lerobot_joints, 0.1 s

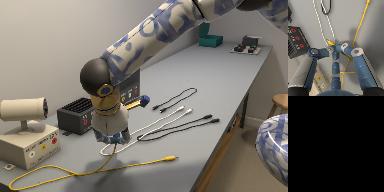R joints -45 55 -11 74 -25 63 -61, 559 228 79, 21 -50 -84, -33 77 -54, 0, tips 0 -6 145, 7 2 146, -6 3 146. Torso joints 539. Base. Camera 187 771 455, 44 -82 -36, -88 -47 1
{"j1.pos": -44.9, "j2.pos": 55.0, "j3.pos": -11.1, "j4.pos": 74.4, "j5.pos": -25.3, "j6.pos": 62.9, "j7.pos": -61.2, "grip.pos": 0, "thumb_x.pos": 0.0, "thumb_y.pos": -5.7, "thumb_z.pos": 144.7, "index_x.pos": 7.3, "index_y.pos": 2.4, "index_z.pos": 145.5, "middle_x.pos": -6.1, "middle_y.pos": 3.0, "middle_z.pos": 145.5, "t1.pos": 539.2, "forward.pos": 0.0, "left.pos": 0.0, "turn_left.pos": 0.0}

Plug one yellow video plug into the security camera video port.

{"j1.pos": -45.3, "j2.pos": 53.1, "j3.pos": -10.1, "j4.pos": 78.2, "j5.pos": -30.1, "j6.pos": 56.0, "j7.pos": -67.3, "grip.pos": 16, "thumb_x.pos": 0.0, "thumb_y.pos": 12.9, "thumb_z.pos": 131.9, "index_x.pos": -19.2, "index_y.pos": -11.5, "index_z.pos": 123.5, "middle_x.pos": 19.9, "middle_y.pos": -11.1, "middle_z.pos": 123.5, "t1.pos": 539.2, "forward.pos": 0.1, "left.pos": 0.0, "turn_left.pos": 0.0}
